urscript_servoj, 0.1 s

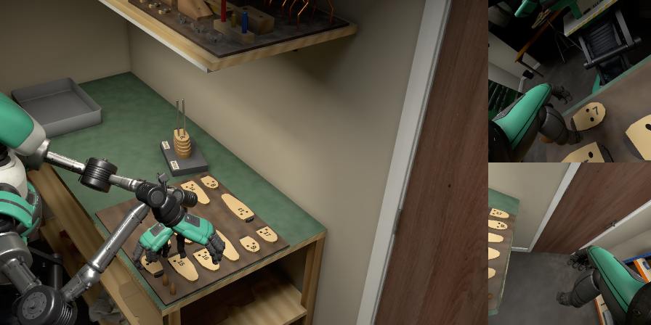R joints 80 69 -42 105 -114 94 -142, 525 -363 282, 0 0 -100, 98 -21 0, 61, tips 15 9 124, 21 85 126, 4 85 125, -12 86 122, -28 88 109. L joints 71 -13 -53 49 80 -112 -100, 430 -123 61, -2 -1 -100, 94 35 -2, 67, tips 15 -6 124, 24 -88 125, 6 -88 126, -10 -40 66, -21 -39 60. Torso joints 241. Base. Camera 329 -1376 1248, 24 80 -56, 96 -27 3
servoj([1.3956, 1.1997, -0.7401, 1.8325, -1.9935, 1.6372, -2.4759]) # right
rq_move(92) # right
set_thumb([0.015, 0.009, 0.124]) # right
set_index([0.021, 0.085, 0.126]) # right
set_middle([0.004, 0.085, 0.125]) # right
set_ring([-0.012, 0.086, 0.122]) # right
set_little([-0.028, 0.088, 0.109]) # right
servoj([1.2454, -0.2276, -0.9219, 0.8605, 1.4006, -1.9490, -1.7457]) # left
rq_move(76) # left
set_thumb([0.015, -0.006, 0.124]) # left
set_index([0.024, -0.088, 0.125]) # left
set_middle([0.006, -0.088, 0.126]) # left
set_ring([-0.010, -0.040, 0.066]) # left
set_little([-0.021, -0.039, 0.060]) # left
set_torso([0.241])
set_base([0.000, 0.000, 0.0000])

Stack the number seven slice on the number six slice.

servoj([1.4193, 1.1995, -0.7032, 1.8433, -1.9829, 1.6698, -2.4773]) # right
rq_move(90) # right
set_thumb([0.015, 0.008, 0.124]) # right
servoj([1.2251, -0.2392, -0.8398, 0.9264, 1.3287, -2.0065, -1.7045]) # left
rq_move(75) # left
set_ring([-0.010, -0.040, 0.065]) # left
set_little([-0.021, -0.039, 0.059]) # left
set_torso([0.225])
set_base([0.000, 0.000, -0.0001])
